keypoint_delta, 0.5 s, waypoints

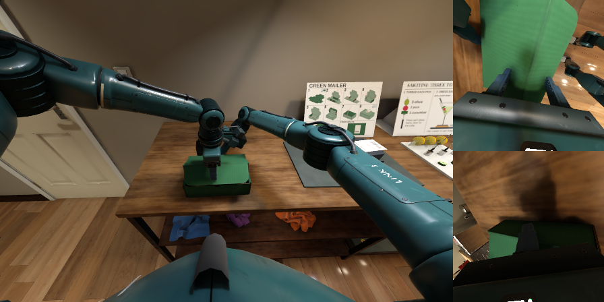R -23 459 506, -50 86 -5, 86 50 7, 0. L -44 384 351, -1 100 9, 8 9 -99, 70. Base. Camera 529, 0 66 75, 100 0 0

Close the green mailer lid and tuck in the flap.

R505501488496497504504502504 L498519510497504526503491516 B500500500
